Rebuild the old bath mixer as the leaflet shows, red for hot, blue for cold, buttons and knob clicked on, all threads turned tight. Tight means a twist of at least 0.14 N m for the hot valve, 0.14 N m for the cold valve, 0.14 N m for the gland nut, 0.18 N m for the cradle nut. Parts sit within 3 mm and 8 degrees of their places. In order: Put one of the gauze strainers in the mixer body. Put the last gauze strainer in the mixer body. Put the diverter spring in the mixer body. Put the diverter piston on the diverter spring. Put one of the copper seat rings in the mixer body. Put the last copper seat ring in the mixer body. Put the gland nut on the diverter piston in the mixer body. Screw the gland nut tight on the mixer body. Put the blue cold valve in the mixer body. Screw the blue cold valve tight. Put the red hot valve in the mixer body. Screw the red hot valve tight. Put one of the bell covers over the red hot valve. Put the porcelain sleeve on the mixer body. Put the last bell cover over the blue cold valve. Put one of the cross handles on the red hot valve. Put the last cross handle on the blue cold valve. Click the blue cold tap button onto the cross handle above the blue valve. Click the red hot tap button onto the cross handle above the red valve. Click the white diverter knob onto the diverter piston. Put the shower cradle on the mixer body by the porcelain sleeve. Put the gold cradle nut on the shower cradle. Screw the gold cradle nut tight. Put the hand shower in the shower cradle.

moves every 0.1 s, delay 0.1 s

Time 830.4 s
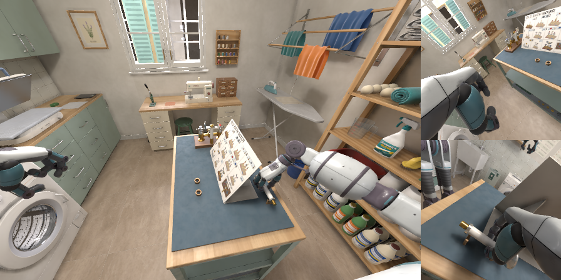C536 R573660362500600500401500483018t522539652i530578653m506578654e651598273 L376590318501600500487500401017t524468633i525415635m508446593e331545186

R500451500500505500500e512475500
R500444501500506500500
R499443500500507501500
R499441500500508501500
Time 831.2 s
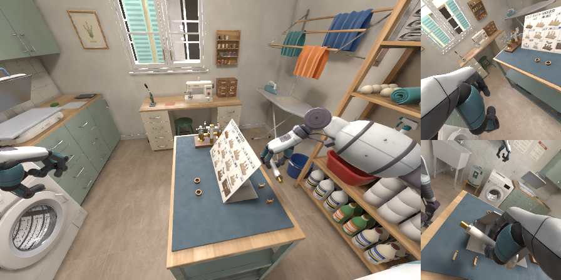C536 R573617362501600500400501503018t522540652i530578653m506578654e659579273 L376590318501600500487500401017t524468633i525415635m508446593e331545186

R497443505500516500500
R490451516500518500500
R482461529500519501500
R474474541500518501500
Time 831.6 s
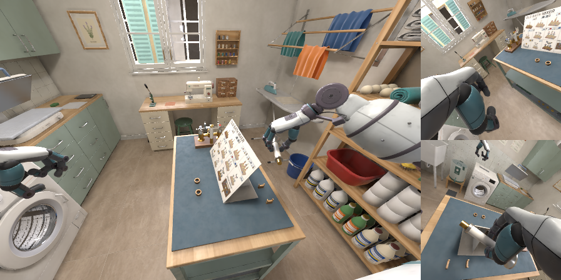C536 R572594365501600500403501524018t522539652i530578654m506577654e660573276 L376590318501600500487500401017t524468633i525415635m508446593e331545186

R471483547500517500500
R469491549500516500500
R469495549501516500500
R469498549501515500500
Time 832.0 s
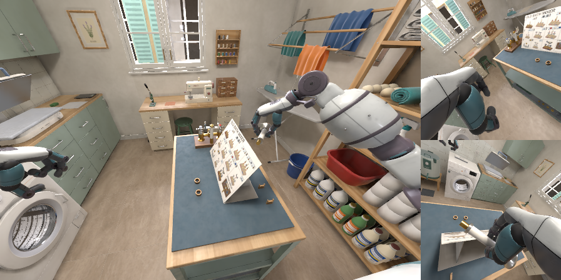C536 R560586384500600499413501549018t522540652i530578654m506578654e648581293 L376590318500600500487500401017t524468633i525415635m508446593e331545186

R468500549502514499500
R468501549502514499500
R468502550502514499500
R469501550502514500500
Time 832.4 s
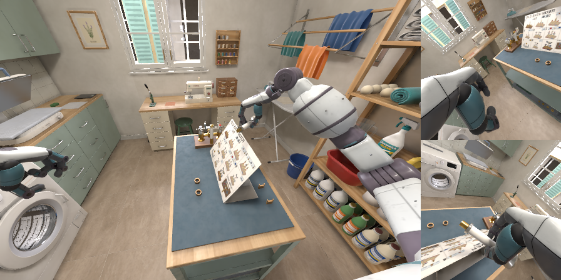C536 R549586402500600499423501564018t522540652i530578654m506578654e632584310 L376590318500600500487500401017t524468633i525415635m508446593e331545186

R469502549502514500500e461497532
R469501549502514500500e460494530
R469501549501514499500t502514496i499491497m500494497e458493530
R469501549502514499500e455492529
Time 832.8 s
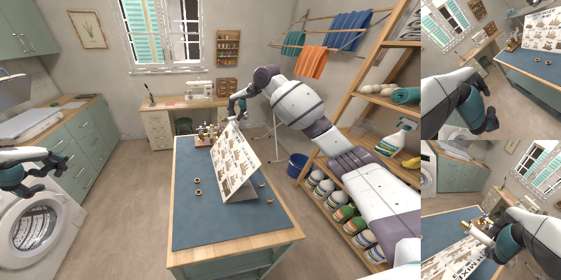C536 R535586425500600499440501580018t522540652i530578654m506578654e616583324 L376590318500600500487500401017t524468633i525415635m508446593e331545186

R469504550502514499500e454492527
R468502550502514499500e452488525
R469503549502514499500e450486523
R469506549502514499500e448485521
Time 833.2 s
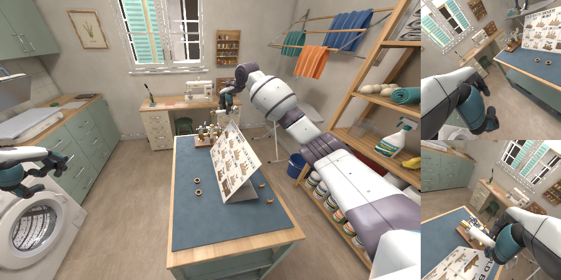C536 R524586443500600498454501589017t523539652i529578654m506577653e597578336 L376589318500600500487500401017t524468633i525415635m508446593e331545186

R470510548502515499500e447485518
R472521544502515499500e449488515
R475531539502514499500
R484540526502512499500
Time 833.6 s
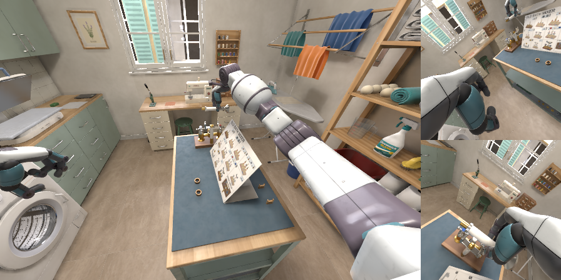C536 R511592464500600498476501597017t523539652i529578653m506577653e575572344 L376590318500600500487500401017t524468633i525415635m508446593e331545186

R492543513502509499500
R500540503502506500500
R502531500502504500500
R502520499
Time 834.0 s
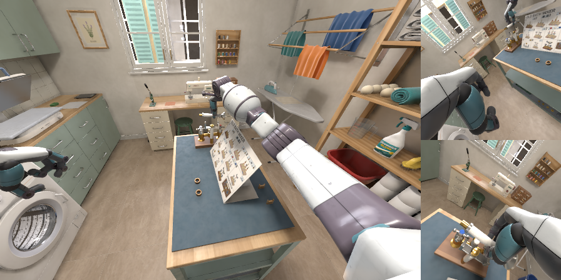C536 R508607469500600499488500599017t523539652i529577653m506577653e565575345 L376590318501600500487500401017t524468633i525415635m508446593e331545186

R499512499
R499506500
hold
Rt500514497
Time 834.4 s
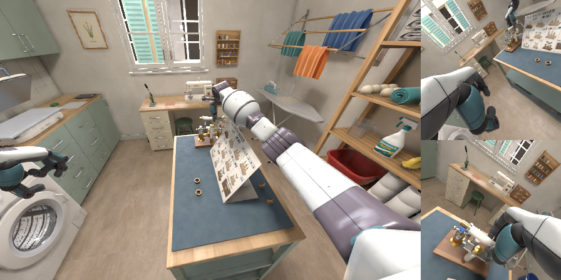C536 R508612470500600500489500599017t523539652i529577653m506577653e565578344 L376590318501600500487500401017t524468633i525415635m508446593e331545186

R501499499500501500500
R501499499
hold
hold
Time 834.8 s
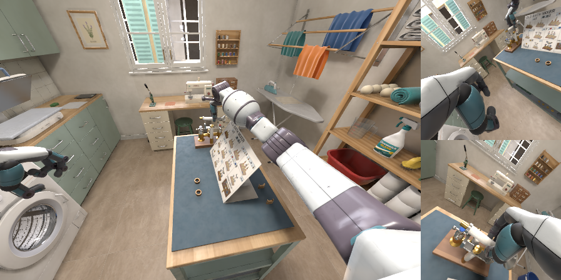C536 R508612469500600500490500599018t522539653i529577653m506577653e565579344 L376590318501600500487500401017t524468633i525415635m508446593e331545186

hold
R499503497500498500500
R499506495
R500507495
R500503498500499500500
R500502500
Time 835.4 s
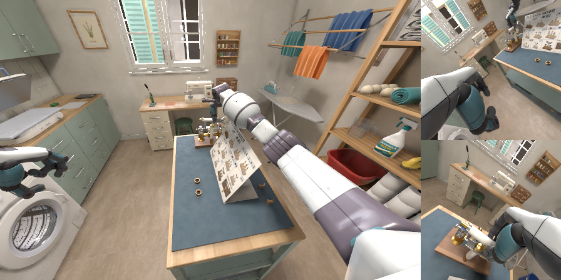C536 R508614468500600500488500599018t522539653i529577653m506577653e566581343 L376590318501600500487500401017t524468633i525415635m508446593e331545186

R499504500
R499504499
R500503499
hold
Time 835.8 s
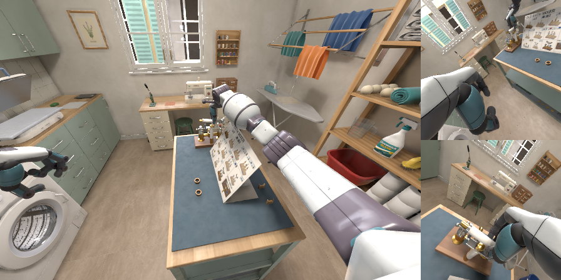C536 R507616468500600500487500599018t522539653i529577653m506577653e566581343 L376590318501600500487500401017t524468633i525415635m508446593e331545186

R500500500
Ri501491498m500496499
hold
R500499500
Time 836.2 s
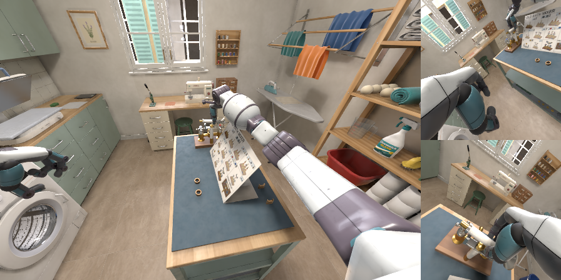C536 R507616468500600500487500599018t522539653i529577654m506577654e566581343 L376590318501600500487500401017t524468633i525415635m508446593e331545186

R500501500
R500505500
R500507500
R500506500t500515495
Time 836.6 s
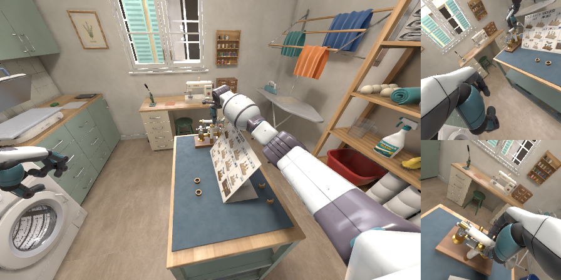C536 R507617468500600500487500599018t522539653i530577654m506577654e566582343 L376590318501600500487500401017t524468633i525415635m508446593e331545186

R501503501
hold
R501502501
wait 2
R500500501
hold
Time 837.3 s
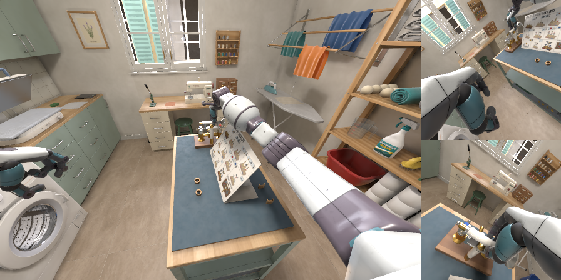C536 R507618468500600500487500599018t522539653i530577654m506577654e566583343 L376590318501600500487500401017t524468633i525415635m508446593e331545186

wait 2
R501502501500499500500t500509497i499495498m500498499
Rt500502500i500499500m500499500
R501502500500499500500t500499500i500501500m500501500
R501502500499498500500
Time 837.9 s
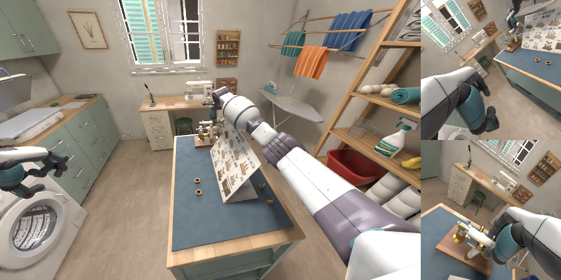C536 R507618468500600501486499599019t522537653i530577654m506577654e566583343 L376590318501600500487500401017t524468633i525415635m508446593e331545186

Ri500501500m500502500
Rt500499500i500501500
Rt500496500i500504500m500504500
Rt500494500i500505500m500505500
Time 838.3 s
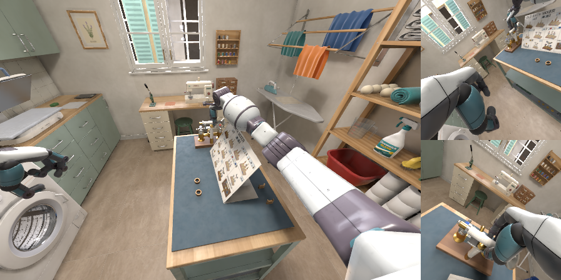C536 R508619468500600500485500599022t522536653i530578654m506578654e566582342 L376590318501600500487500401017t524468633i525415635m508446593e331545186

Ri500505500m500505500
R500498500t499499500i500502500
R500491500t499497500i500504500m500504500
R500480500t500494500i500507500m500507500
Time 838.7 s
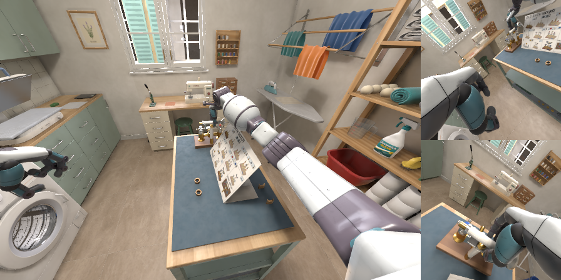C536 R508619468500600500485500599032t522531653i530584654m506584654e566582343 L376590318501600500487500401017t524468633i525415635m508446593e331545186

R500468500t500490500i500510500m500510500
R500461498t500489501i500511501m500511501
R499456491t500491500
R499456483t500495500
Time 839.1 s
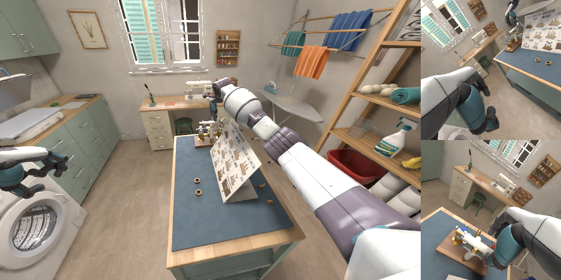C536 R508605467500600500485500599054t521521653i530595655m506595654e567578344 L376590318501600500487500401017t524468633i525415635m508446593e331545186

R499463471500500500500m500502500
R500471463e527503495
R500477461
R499480464
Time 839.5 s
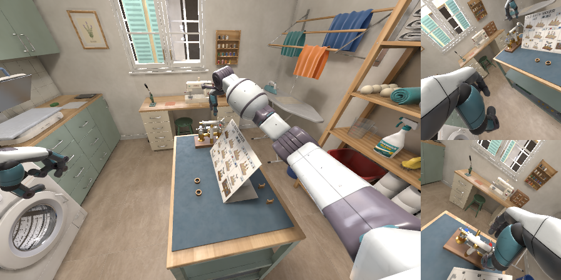C536 R507591455500600501485499599060t521518653i530597655m506598654e574577343 L376590318501600500487500401017t524468633i525415635m508446593e331545186

R498484471
R498489478
R499493487
R500497493
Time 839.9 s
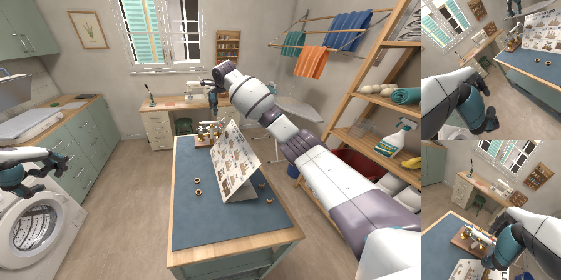C536 R507585444500600501485499599060t521518653i530597655m506598654e581579341 L376590318501600500487500401017t524468633i525415635m508446593e331545186

hold
R500499499
hold
hold
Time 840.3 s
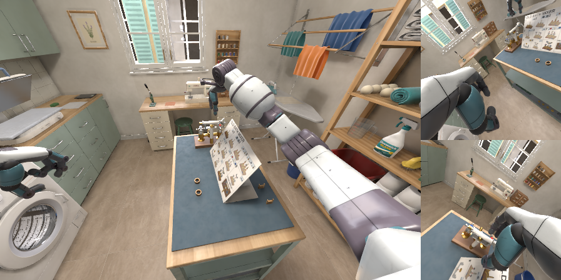C536 R507584443500600500485500599060t521518653i530597655m506598654e582579341 L376590318501600500487500401017t524468633i525415635m508446593e331545186

hold
hold
hold
hold
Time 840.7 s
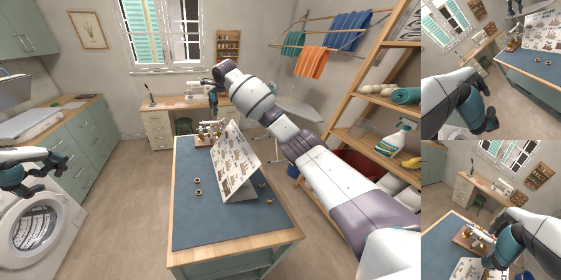C536 R507584443500600500485500599060t521518653i530597655m506598654e582579341 L376590318501600500487500401017t524468633i525415635m508446593e331545186

hold
hold
hold
hold
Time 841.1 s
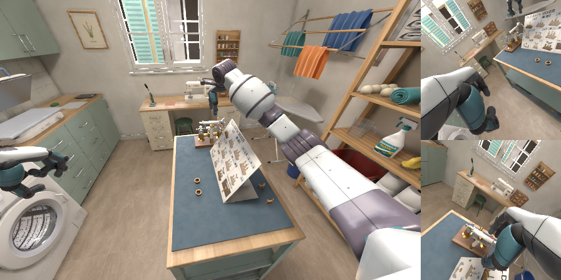C536 R507584443500600500485500599060t521518653i530597655m506598654e582579341 L376590318501600500487500401017t524468633i525415635m508446593e331545186

done
